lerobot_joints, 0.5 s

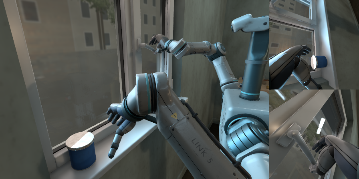R joints 157 30 68 107 -86 -130 138, 517 -148 424, 74 -50 -45, 31 -34 89, 46, tips 4 14 122, 21 75 123, 4 75 123, -12 75 119, -27 77 107. L joints 128 101 95 114 -43 -99 -22, 431 404 186, 48 28 -83, -50 87 0, 93, tips 12 27 114, 21 -120 108, 4 -122 112, -12 -122 109, -29 -116 87. Torso joints 769. Camera 196 709 448, 44 -85 -29, -89 -45 -4
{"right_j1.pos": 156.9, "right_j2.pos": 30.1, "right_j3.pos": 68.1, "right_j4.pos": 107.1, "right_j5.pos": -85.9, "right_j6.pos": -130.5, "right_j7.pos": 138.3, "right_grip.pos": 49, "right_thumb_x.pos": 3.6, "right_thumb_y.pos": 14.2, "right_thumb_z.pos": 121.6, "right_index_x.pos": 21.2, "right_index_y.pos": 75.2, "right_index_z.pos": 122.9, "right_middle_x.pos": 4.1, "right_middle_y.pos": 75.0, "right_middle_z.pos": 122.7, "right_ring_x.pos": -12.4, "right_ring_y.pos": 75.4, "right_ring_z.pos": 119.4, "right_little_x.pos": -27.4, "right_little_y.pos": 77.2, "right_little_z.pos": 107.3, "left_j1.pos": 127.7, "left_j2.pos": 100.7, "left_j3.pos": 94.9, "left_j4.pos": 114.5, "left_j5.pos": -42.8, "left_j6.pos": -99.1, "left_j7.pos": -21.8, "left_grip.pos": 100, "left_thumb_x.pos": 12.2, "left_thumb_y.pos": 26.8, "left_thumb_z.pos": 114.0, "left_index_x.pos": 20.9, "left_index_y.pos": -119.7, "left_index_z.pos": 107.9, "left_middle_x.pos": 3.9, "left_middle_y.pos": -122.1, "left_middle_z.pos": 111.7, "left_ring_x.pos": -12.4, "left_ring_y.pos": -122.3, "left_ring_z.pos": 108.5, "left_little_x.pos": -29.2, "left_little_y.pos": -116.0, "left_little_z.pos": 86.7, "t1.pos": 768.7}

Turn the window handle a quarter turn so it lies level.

{"right_j1.pos": 154.3, "right_j2.pos": 31.1, "right_j3.pos": 71.8, "right_j4.pos": 105.5, "right_j5.pos": -98.2, "right_j6.pos": -126.8, "right_j7.pos": 123.5, "right_grip.pos": 32, "right_thumb_x.pos": 17.3, "right_thumb_y.pos": 50.0, "right_thumb_z.pos": 109.5, "right_index_x.pos": 21.2, "right_index_y.pos": 75.2, "right_index_z.pos": 122.9, "right_middle_x.pos": 4.1, "right_middle_y.pos": 75.1, "right_middle_z.pos": 122.6, "right_ring_x.pos": -12.5, "right_ring_y.pos": 75.2, "right_ring_z.pos": 119.4, "right_little_x.pos": -27.7, "right_little_y.pos": 76.9, "right_little_z.pos": 107.2, "left_j1.pos": 127.7, "left_j2.pos": 101.1, "left_j3.pos": 94.7, "left_j4.pos": 114.5, "left_j5.pos": -42.8, "left_j6.pos": -98.9, "left_j7.pos": -22.2, "left_grip.pos": 100, "left_thumb_x.pos": 15.1, "left_thumb_y.pos": 27.4, "left_thumb_z.pos": 113.0, "left_index_x.pos": 20.9, "left_index_y.pos": -120.6, "left_index_z.pos": 107.3, "left_middle_x.pos": 3.9, "left_middle_y.pos": -122.1, "left_middle_z.pos": 111.6, "left_ring_x.pos": -12.3, "left_ring_y.pos": -122.3, "left_ring_z.pos": 108.5, "left_little_x.pos": -29.2, "left_little_y.pos": -116.0, "left_little_z.pos": 86.4, "t1.pos": 769.4}
